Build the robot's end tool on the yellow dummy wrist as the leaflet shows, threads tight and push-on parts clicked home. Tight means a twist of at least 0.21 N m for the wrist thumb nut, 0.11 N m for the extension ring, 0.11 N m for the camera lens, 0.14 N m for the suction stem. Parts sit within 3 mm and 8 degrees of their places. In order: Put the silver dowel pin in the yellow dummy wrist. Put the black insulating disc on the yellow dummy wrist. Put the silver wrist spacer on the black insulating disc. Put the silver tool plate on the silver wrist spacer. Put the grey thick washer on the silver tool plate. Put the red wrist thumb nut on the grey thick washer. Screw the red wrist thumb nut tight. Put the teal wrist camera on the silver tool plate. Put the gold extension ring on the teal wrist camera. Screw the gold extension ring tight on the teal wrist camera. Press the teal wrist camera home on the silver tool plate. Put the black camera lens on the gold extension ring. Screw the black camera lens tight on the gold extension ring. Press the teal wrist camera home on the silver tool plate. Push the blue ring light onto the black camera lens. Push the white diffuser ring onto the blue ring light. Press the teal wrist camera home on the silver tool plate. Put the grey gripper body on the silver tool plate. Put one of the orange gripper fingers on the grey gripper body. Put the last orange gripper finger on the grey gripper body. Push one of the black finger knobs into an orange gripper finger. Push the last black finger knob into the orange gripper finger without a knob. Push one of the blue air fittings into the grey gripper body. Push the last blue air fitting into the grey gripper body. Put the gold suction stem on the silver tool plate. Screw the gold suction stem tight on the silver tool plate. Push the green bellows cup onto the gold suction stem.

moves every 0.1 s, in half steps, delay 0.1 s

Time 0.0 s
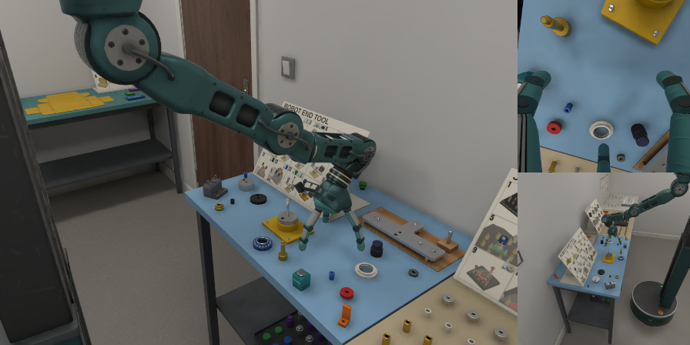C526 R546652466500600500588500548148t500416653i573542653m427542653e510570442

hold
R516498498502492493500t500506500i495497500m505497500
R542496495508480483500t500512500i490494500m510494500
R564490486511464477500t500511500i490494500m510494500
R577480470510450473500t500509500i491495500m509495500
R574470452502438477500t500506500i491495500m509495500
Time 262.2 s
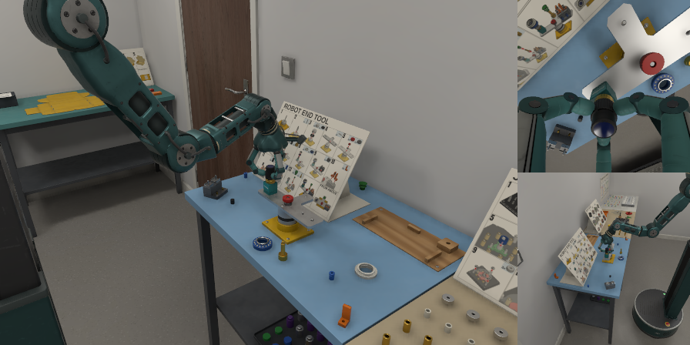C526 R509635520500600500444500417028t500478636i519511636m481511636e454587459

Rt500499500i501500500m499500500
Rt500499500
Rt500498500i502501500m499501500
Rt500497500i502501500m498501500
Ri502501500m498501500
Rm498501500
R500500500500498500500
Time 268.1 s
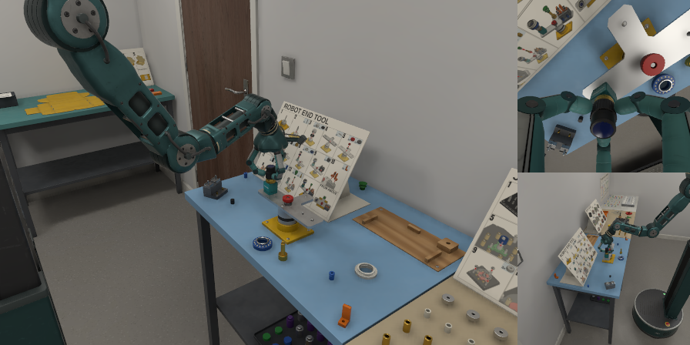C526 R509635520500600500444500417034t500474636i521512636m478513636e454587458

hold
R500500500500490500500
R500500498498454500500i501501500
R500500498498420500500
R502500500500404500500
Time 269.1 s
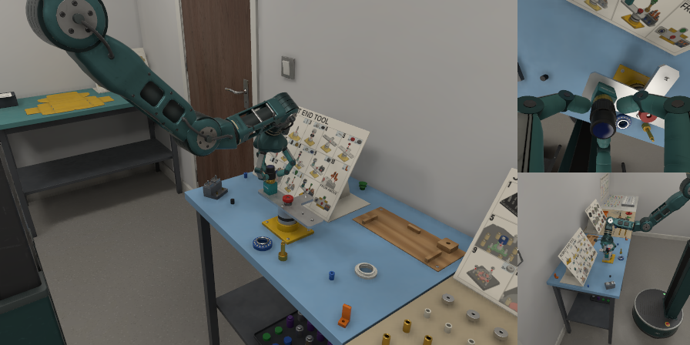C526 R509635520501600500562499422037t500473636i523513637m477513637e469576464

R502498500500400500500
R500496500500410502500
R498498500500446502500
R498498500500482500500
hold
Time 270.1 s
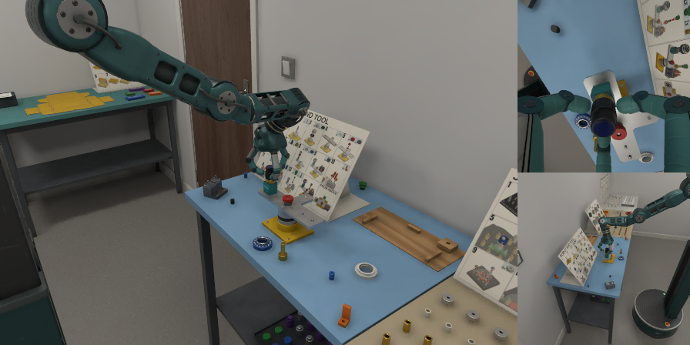C526 R509635519500600500596500472034t500474636i522513637m478513637e477562473

Rt500504500i496497500m505497500
Rt500498500i496497500m501500500
Rt500500499i498499498m503499498
Rt500503498i496497497m505497497
R500502500t500503498i497498497m504498497
Rt500502499
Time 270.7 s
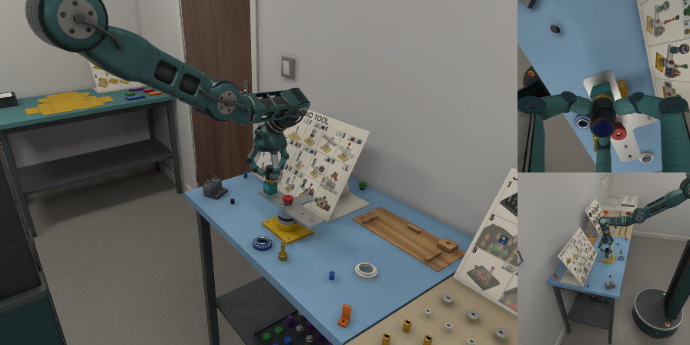C526 R509635519500600500596500472028t500477636i519511636m481511636e477562473

R500502500500524500500
R500502502500560500500
R500502500500586500500m504498498
R500502500500596500500t500502499i497498498
R500502500500600500500i496498498m505497498
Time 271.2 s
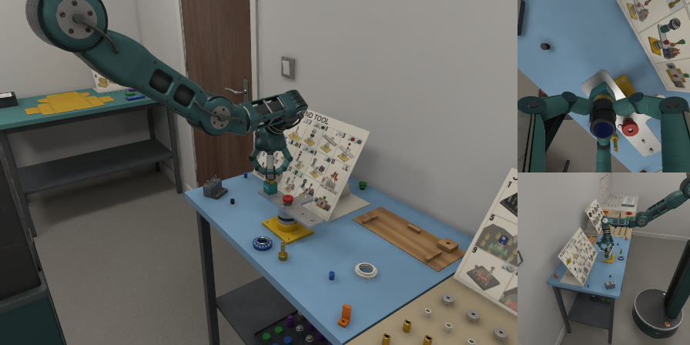C526 R509635519500600499573499432028t500476636i519511636m481511636e470574465

R500502502500602500500t500503499
R500502502502602500500
R500502502501602498500
R500502502500600498500m505497497
R500502502500600500500
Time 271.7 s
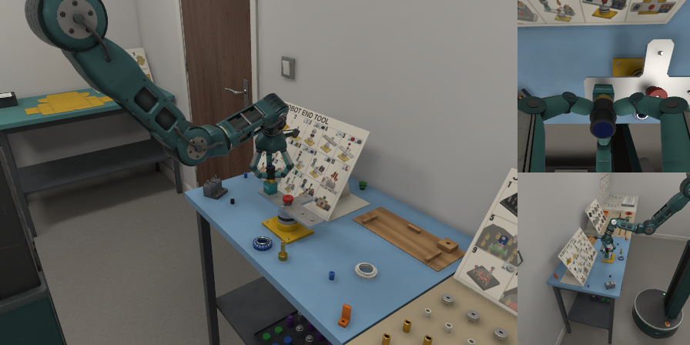C526 R509635520499600499487499401027t500477636i519511636m481511636e457585459

R500502502501582498500
R500502502501542498500
R500502502
hold
hold
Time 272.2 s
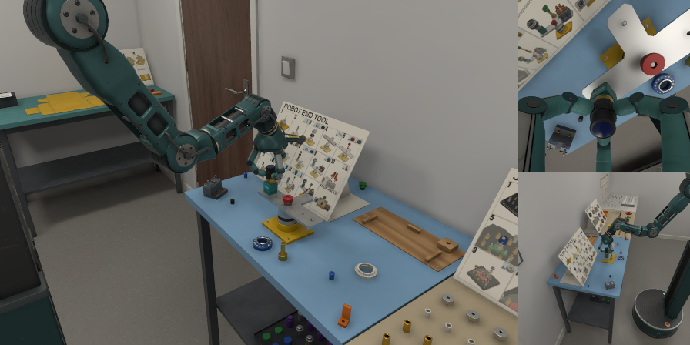C526 R509635520500600501444500417027t500477636i519511636m482511636e454587458

Rt500501499i498499499m503499499
Rt500501500i499500500m501500500
Rt500499500i501500500m499500500
Rt500498500i501501500m499501500
Rt500497500i502501500m498501500
Rt500497500i502501500m498501500
Rt500499500i502501500m498501500
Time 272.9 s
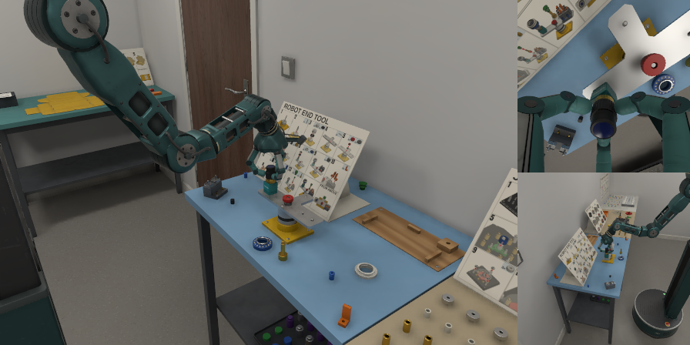C526 R509635520500600500444500417033t500474636i521512636m479512636e454587458

hold
R500500500500482500500
R500500498498442500500
R501500498498412500500m499501500
R502498500500402500500i501500500
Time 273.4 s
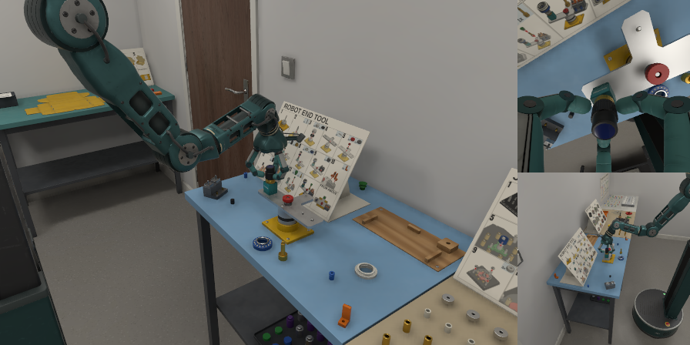C526 R509636520500600499478499402035t500474636i522513636m478513636e457586459

R502498501502400501500
R502498501500400502500
R502498500500400500500
R500500500500400500500
R500500500500402502500
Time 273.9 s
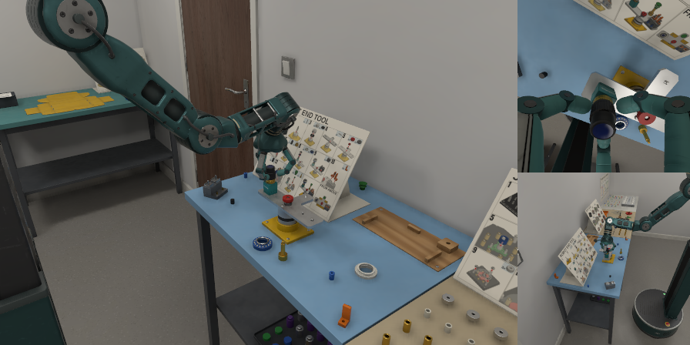C526 R509636520501600499566499425036t500474636i523513636m477513636e469575465

R500498502500406502500
R500498502500420500500
R500498500500454500500
R498498499500484500500
hold
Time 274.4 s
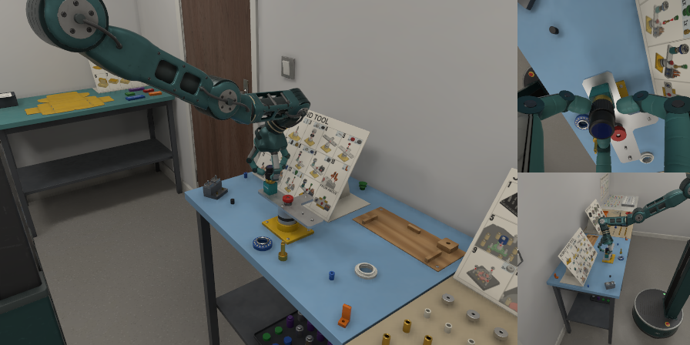C526 R509635520500600500596500472036t500474636i523513636m477513636e477561473

R500500498
hold
hold
Rt500503500i498499500m503498500
Rt500505500i496498500m504498500
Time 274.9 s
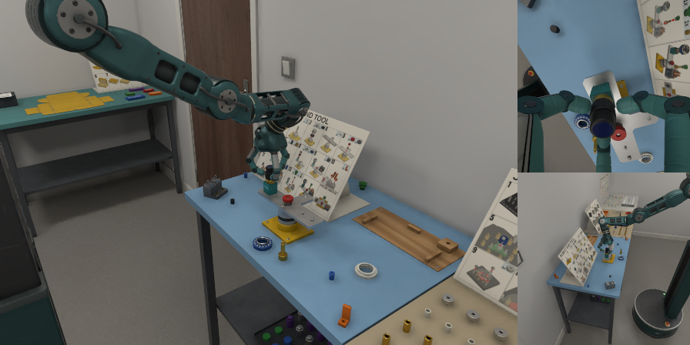C526 R509635520500600500596500472035t500474636i523513636m477513636e477561473

Rm504498500
Rt500499500i496498500m504498500
Ri496498500m499500500
Rt500499500i499500500m501499500
Rt500503499i498499498m504498498
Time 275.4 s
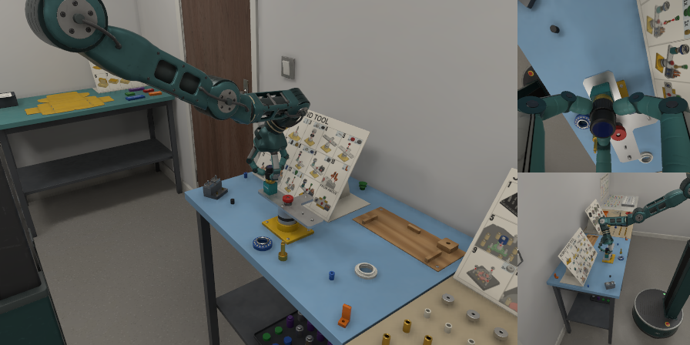C526 R509635520500600500596500472030t500475636i519511636m480512637e477561473

Ri497499498
R500502500500508500500
R500502500500542500500
R500502500500576500500
R500502500500592500500m504498498
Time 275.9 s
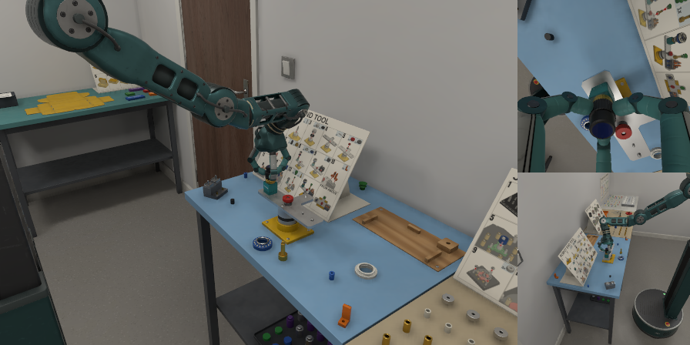C526 R509635520500600499584499446028t500477636i518511636m481511636e473569469

R500502500500598500500i497498498m505497497
R498502500502602500500t500503499i496498498
R499502502502602500500
R500502502500602500500
R500502502500602500500
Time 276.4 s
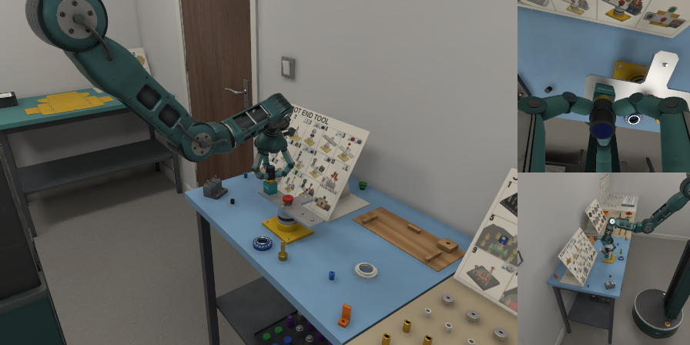C526 R509635519499600499507499400027t500477636i518510635m481511636e461583460

R499502502500602498500
R499502502500596498500
R501500504501562498500
R501500504501524498500
hold
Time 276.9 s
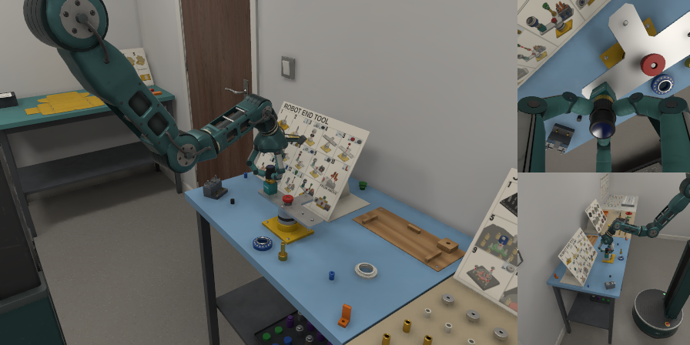C526 R509635520499600500444500417027t500477636i518510635m481511636e454587458

hold
Ri497499499m504498498
Rt500501499i499499499m502499499
Rt500499500i501500500m499500500
hold
Rt500498500i502501500m498501500
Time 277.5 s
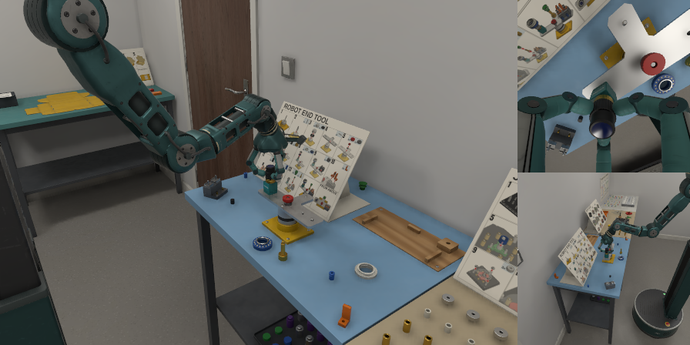C526 R509635520500600500444500417029t500476636i519511635m480512636e454587458

Rt500497500i502501500m498501500
Ri502501500m498501500
Rt500499500
R500500500500496500500
R500500498500464500500
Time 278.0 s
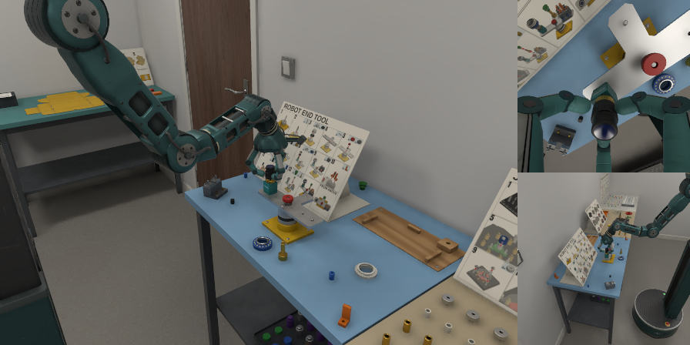C526 R509635520500600500444500417034t500473636i521512636m478513636e454587458

R501500498498424500500
R502500500500404500500i501500500
R502498501500400500500i501501500
R502500500500400500500m499500500
R502498500500400502500i501501501
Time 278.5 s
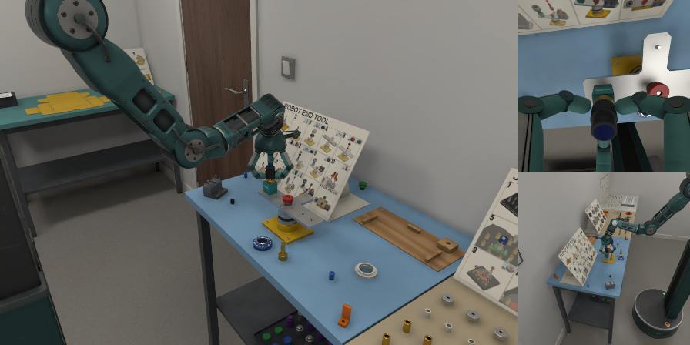C526 R509635520501600499516499401035t500473636i522513636m478513636e463582461

R502498500500398502500
R500498502500400502500
R500498502500406500500
R500498502500410500500
R500498500500434500500
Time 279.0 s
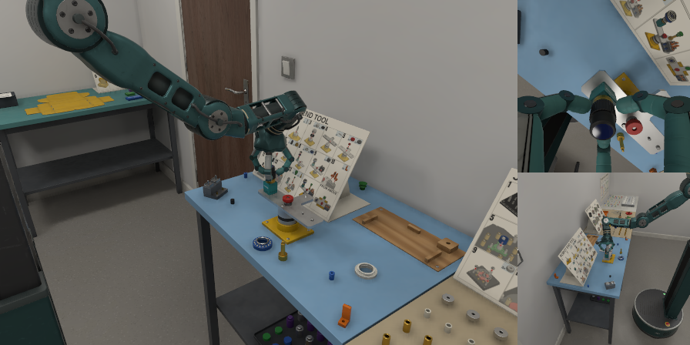C526 R509635520501600500588499452036t500473636i523513636m477513636e476565471

R500498500500472502500
hold
R500500498500500500500
hold
hold
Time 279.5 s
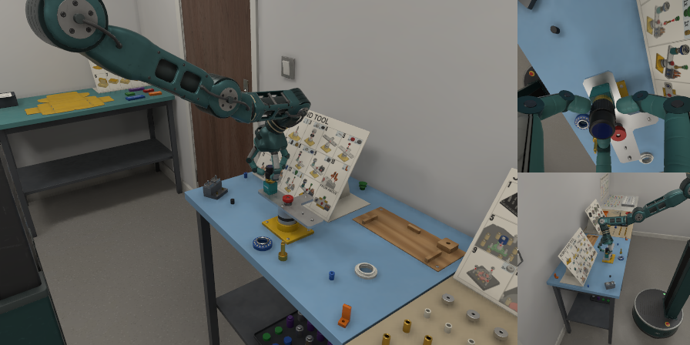C526 R509635520500600500596500472036t500473636i523513636m477513636e478561473

hold
hold
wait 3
R498498500t500504500i497498500m503498500
Rt500505500i496497500m504498500
R500500500t500505500m504498500
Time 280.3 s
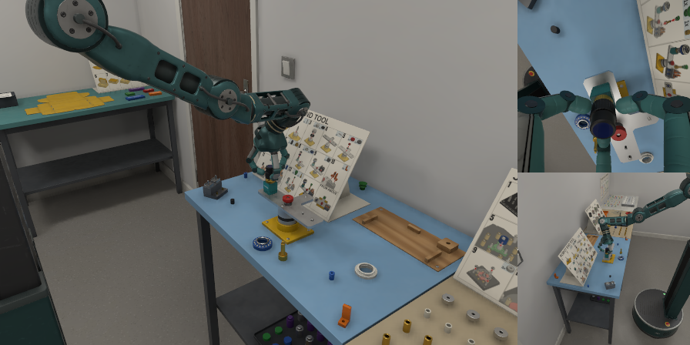C526 R509635520500600500596500472030t500477636i520512637m479512637e477561473

Rt500503500i496497500m504498500
Rt500499500i499499499m501499499
Rt500501498i496498497m504498497
Rt500502497i495497496m505497496
R500502500t500501499i497498498m503498498
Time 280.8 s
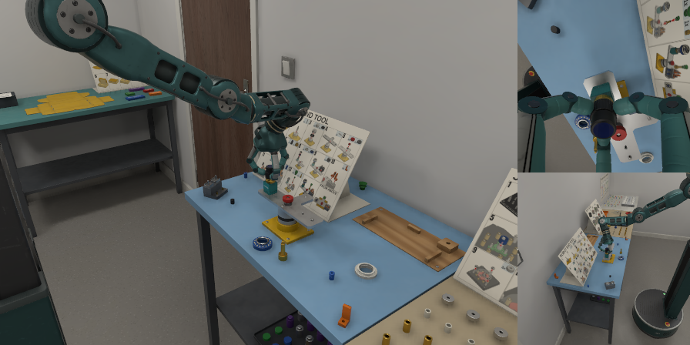C526 R509635520500600500596500472028t500477635i519511636m480511636e477561473

R500502500500508500500
R500502500500542500500
R500502498500576500500
R498502499500592500500t500502500m503498499
R498502499500598500500t500502499i496498498m504497498
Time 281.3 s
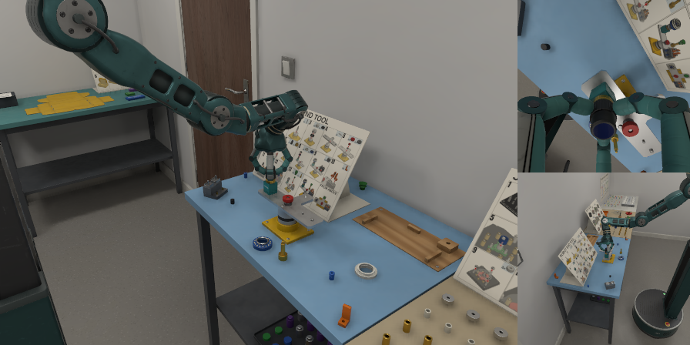C526 R509635520500600500573500432028t500477635i519511636m480511636e471573466

R500502500500602500500
R500502500500602500500t500502499i496497498
R498502500500602500500m504497498
R498502500501602498500m504497498
R498502500501600498500m504497498
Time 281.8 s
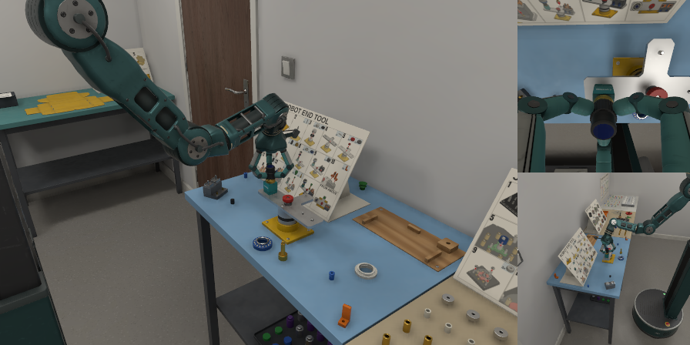C526 R509635519499600499487499401028t500478635i519511636m480511636e458585459

R498502500500596498500m504497498
R500500502500564498500m504497498
Ri496497498m504497498
R500502502500504500500i497498498m503497498
Rt500501500i498498499m503498499
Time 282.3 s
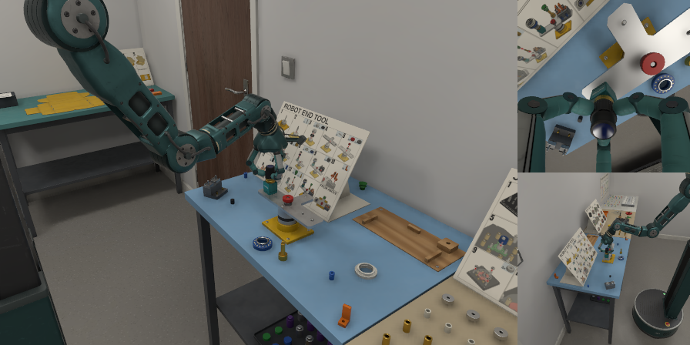C526 R509635520500600500444500417028t500478635i519511636m480511636e454587458

Ri498498499
Ri498498499m502498499
Rt500501500i499499500m501499500
Rt500500499i501500500m500500499
Rt500499500m499501500
Rt500498500i502501500m498501500
Rt500497500i502501500m498501500
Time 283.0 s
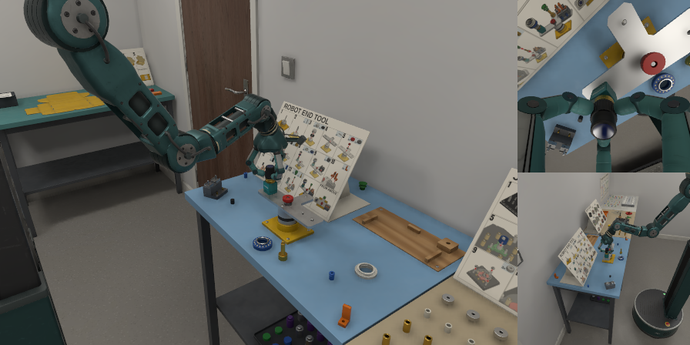C526 R509636520499600500444500417031t500476636i521512636m479512636e454587458

R500500500
hold
R500500500500496500500i501501500
R500500498500462500500
R500498498500424500500t500499501m499500500
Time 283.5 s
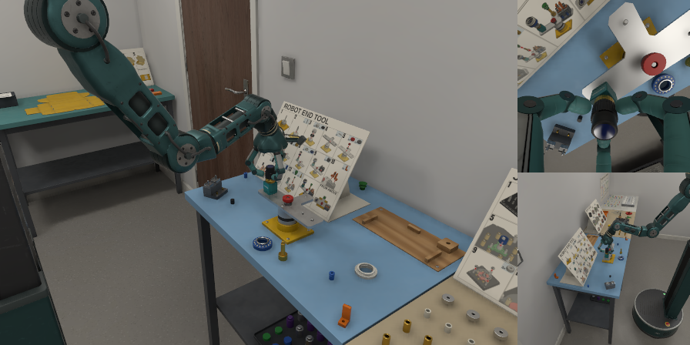C526 R509636520500600500461499408035t500474635i522513636m478513636e454587458

R502498500500404500500
R502498501500400500500
R502500501500398500500i501500500
R502500500500400502500
R502498500500400502500
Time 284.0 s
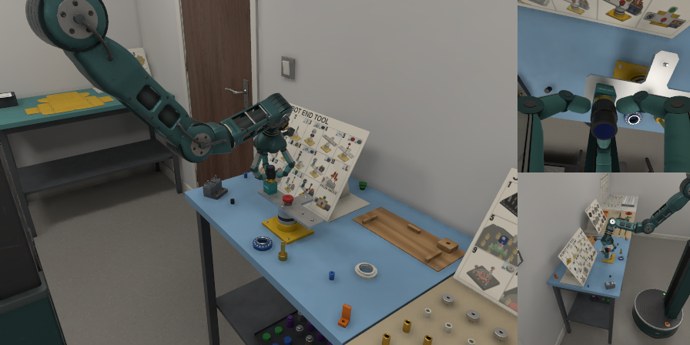C526 R509636519500600499543499410036t500473636i523513636m477513636e465579462

R502498500500400500500
R500498502500404500500
R500498502500408502500
R500498500500436502500
R498498500500474500500
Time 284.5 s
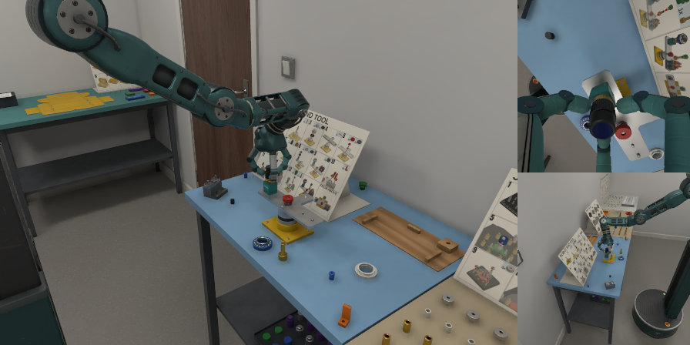C526 R509635520500600500596500472037t500473636i523513636m477513636e477562473

hold
R500500498500500500500
hold
Rt500501500i499500500
Rt500505500i496498500m504498500
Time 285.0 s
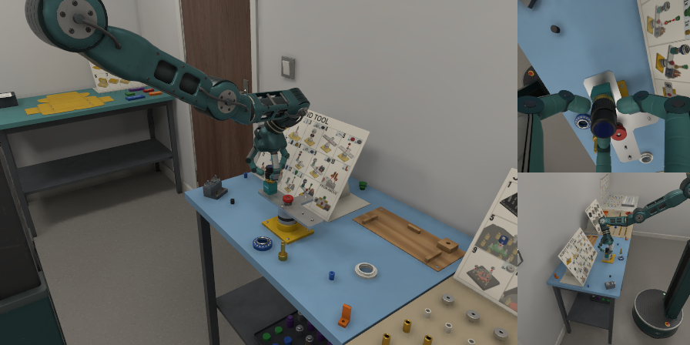C526 R509635520500600500596500472036t500473636i523513636m477513636e477561473

Rt500505500
Rt500504500i496498500m504498500
Rt500498500i496498500m504498500
Rt500500499i498499499m502499499
Rt500502498i496498497m504498497
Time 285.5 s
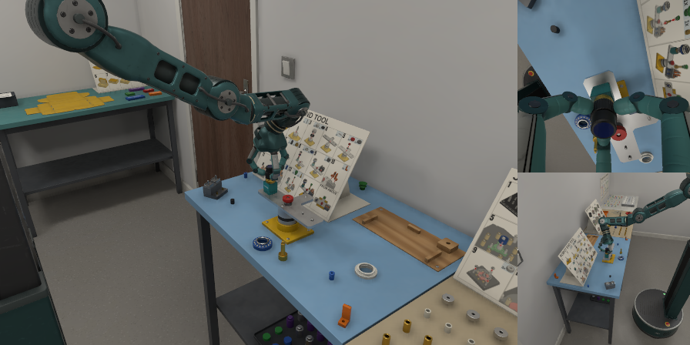C526 R509635520500600500596500472029t500476637i519511637m481511637e477561473

Rt500504498i496497497m504497497
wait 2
Rt500502499
hold
R500500500
R500502500500528500500
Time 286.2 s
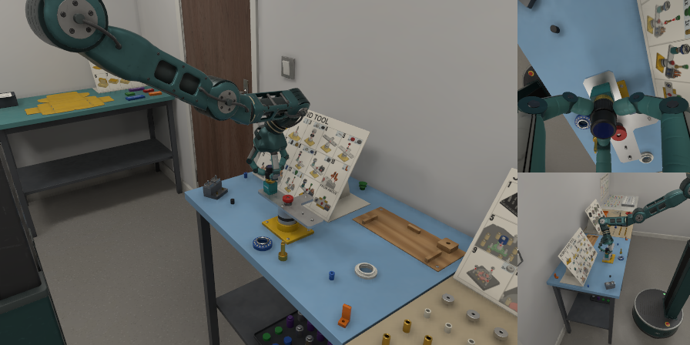C526 R509635520500600500596500472028t500477636i519511636m481511636e477562473

R500502500500564500500
R500502498500588500500
R500502498500598500500
R500502500500600500500
R500502500502600500500
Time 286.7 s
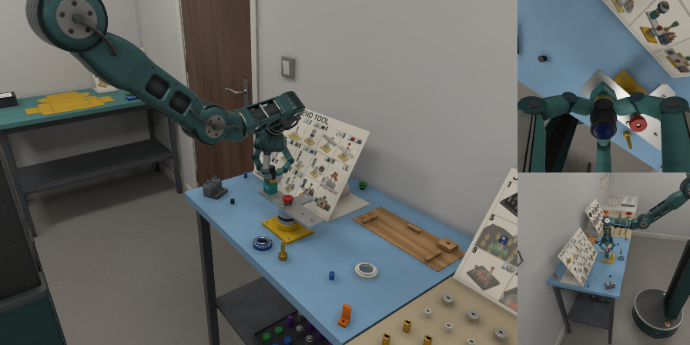C526 R509635519500600499549499413028t500477636i519511636m481511636e467578463

R500502500502602500500
R498502500500602500500
R499502502500600498500
R500502502500600498500
R500502502501578498500
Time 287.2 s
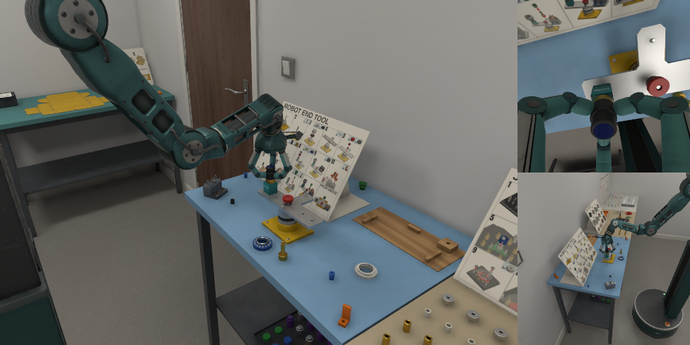C526 R509635519499600499467499405027t500477636i519511636m481511636e455587458

R500500502501538498500
hold
hold
Ri497499499m503499499
Rt500501500i499500500m501500500
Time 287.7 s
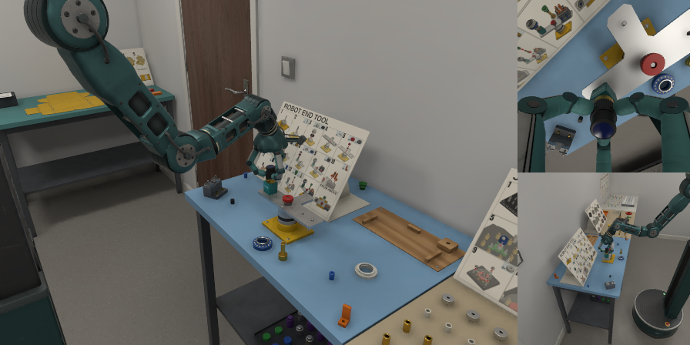C526 R509635520500600500444500417028t500477636i519511636m481511636e454587458

Rt500499500i501500500m499500500
Rt500498500i501501500m499501500
Rt500498500i502501500m498501500
R500502500t500497500i502501500m498501500
Rt500498500
hold
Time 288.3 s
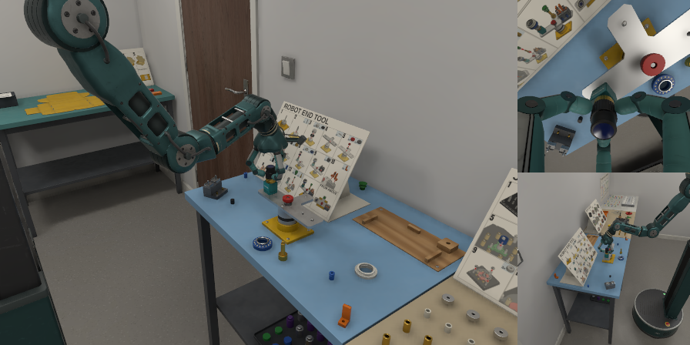C526 R509636520500600500444500417033t500474636i521512636m479512636e454587458

R500500500500494500500
R500500500500458500500i501501500m499501500
R500500500498420500500
R502498500500404500500
R502498500500400502500
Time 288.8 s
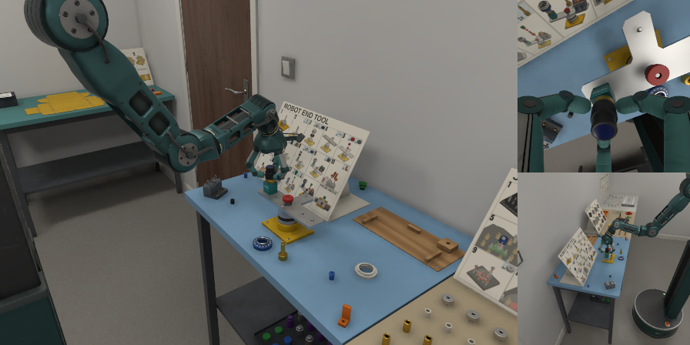C526 R509636520500600499480499402036t500473636i523513636m477513636e458585459

R502500500500400502500
R502498500500400502500
R502498500500400500500
R500498502500400500500
R500498502500402502500
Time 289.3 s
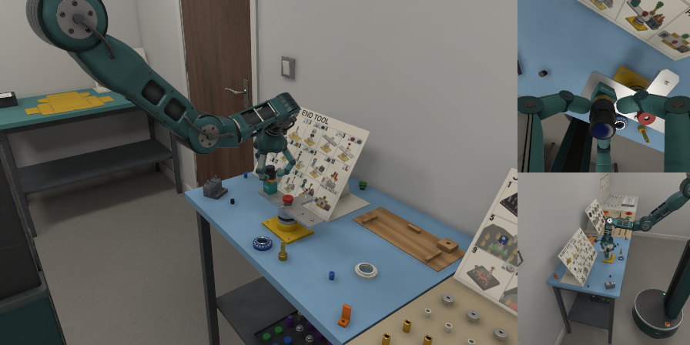C526 R509636519501600499574499433036t500473636i523513636m477513636e471573466

R500498502500410502500
R500498500500440500500
R498498499500476500500
R500500498
hold
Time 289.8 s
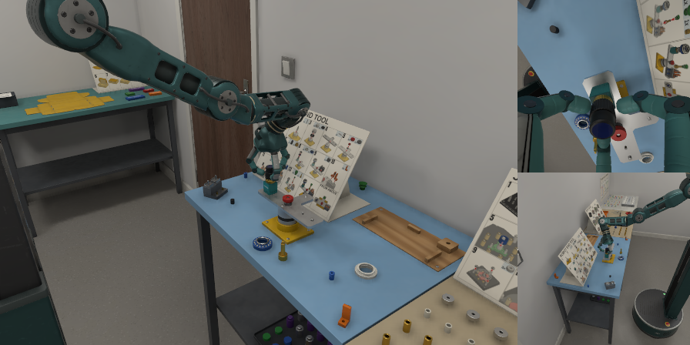C526 R509635520500600500596500472036t500473636i523513636m477513636e477561473

hold
Rt500502500i499499500m501500500
Rt500505500i496498500m504498500
hold
Rt500504500i496498500m504498500
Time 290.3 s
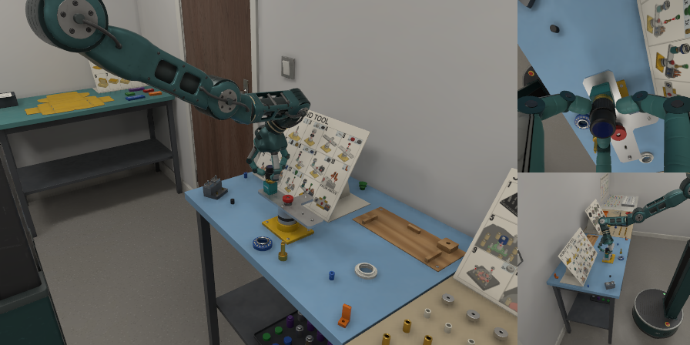C526 R509635520500600500596500472031t500477636i521512636m479512636e477561473

Rt500498500i500500501m501499500
Rt500501499i496498498m503498498
Rt500505497i492495495m508496495
Rt500509495i488493491m511493492
Ri489494493
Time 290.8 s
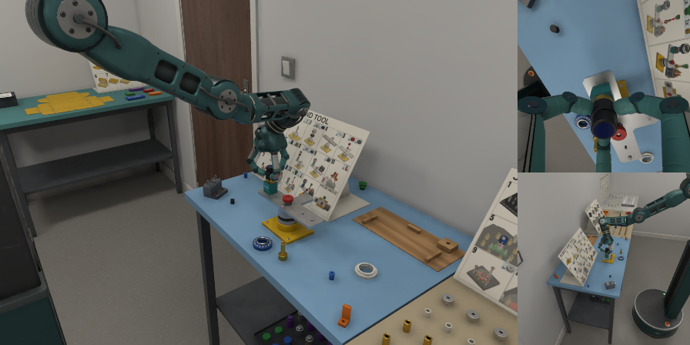C526 R509635519500600500596500472027t500478636i519511636m481511635e477561473

Rt500507496m510494494
hold
hold
R500498500500502500500
R500500502500532500500
R500500500500570500500
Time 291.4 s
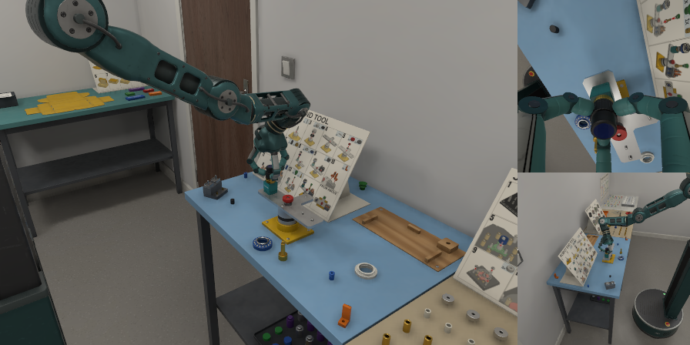C526 R509635520500600500593500463026t500478635i518511636m481511635e476564472

R500500498500592500500
R500500500500598500500
R500500500502600500500
R500500500502602500500
R498500500500600498500
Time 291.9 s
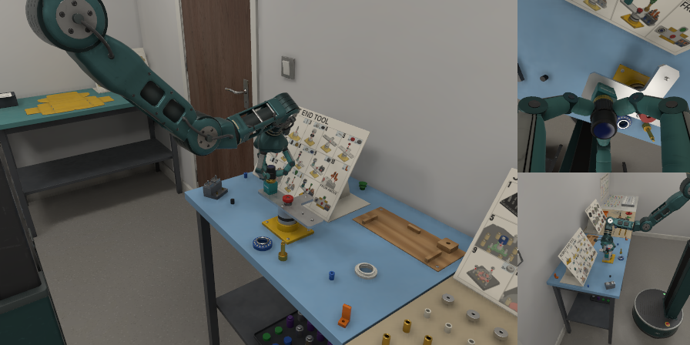C526 R509635519499600500519500402026t500478635i519511636m481511635e464581461

R498500500500600498500
R498500500500600500500
R500500500500600500500
R500500502501570498500
R500500502501530498500
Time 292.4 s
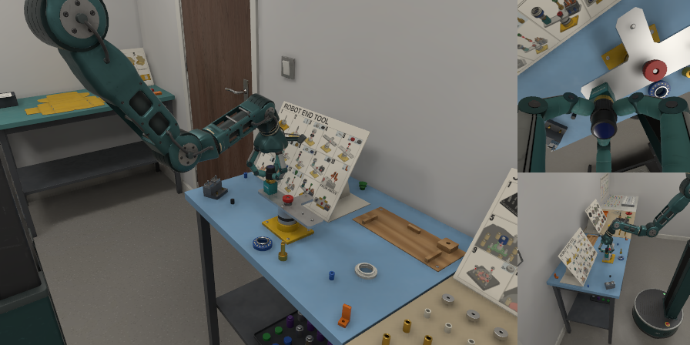C526 R509635520500600500445500417026t500478635i518511636m481511635e454587458

hold
hold
Rt500506496i491494494m509494495
Rt500503499i496497498m504497498
Rt500499500i500500501m500500501
Ri501500500m499500500
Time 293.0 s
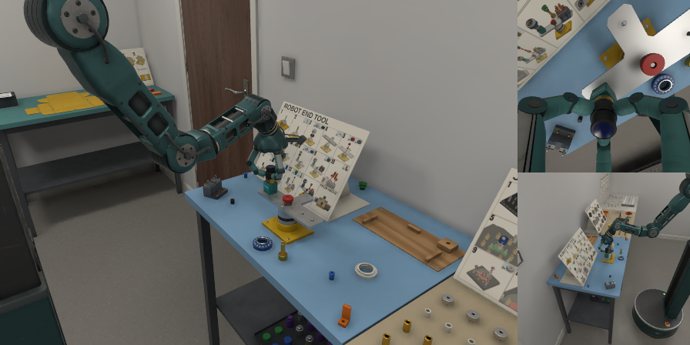C526 R509635520500600500444500417028t500477636i519511636m481511636e454587458

Rt500498500i501501500m499501500
Rt500498499i502501499m498501499
Rt500497499i502501499
Rt500498500m498501500
hold
hold
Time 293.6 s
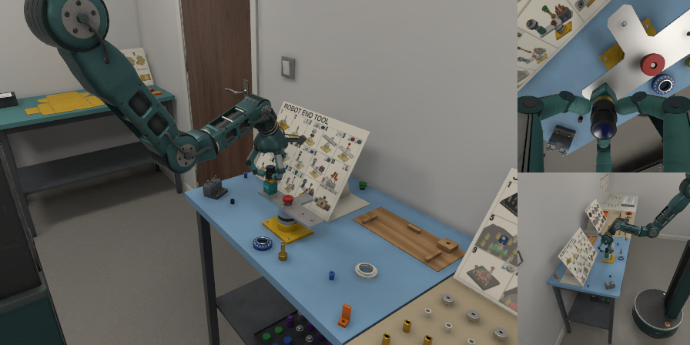C526 R509635520500600500444500417034t500474635i521512635m478513635e454587458

Ri501501500
R500500500500474500500i501501501
R500500500500438500500m499500501
R500500500500418500500
R502500500500412500500t500500501
